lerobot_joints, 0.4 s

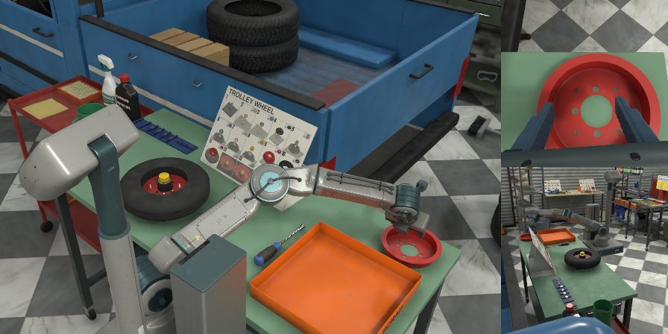R joints 103 62 -56 58 81 67 109, -328 -658 965, 3 -55 -83, -100 -5 0, 69. Torso joints 475. Base. Camera -630 501 1939, 50 -65 -57, -79 -62 1
{"j1.pos": 103.2, "j2.pos": 62.1, "j3.pos": -56.4, "j4.pos": 57.8, "j5.pos": 80.5, "j6.pos": 66.6, "j7.pos": 108.6, "grip.pos": 62, "t1.pos": 474.6, "forward.pos": 0.0, "left.pos": 0.0, "turn_left.pos": 0.0}

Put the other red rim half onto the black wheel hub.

{"j1.pos": 105.4, "j2.pos": 64.9, "j3.pos": -55.6, "j4.pos": 53.9, "j5.pos": 81.8, "j6.pos": 63.9, "j7.pos": 111.5, "grip.pos": 62, "t1.pos": 474.6, "forward.pos": 0.0, "left.pos": 0.0, "turn_left.pos": 0.0}
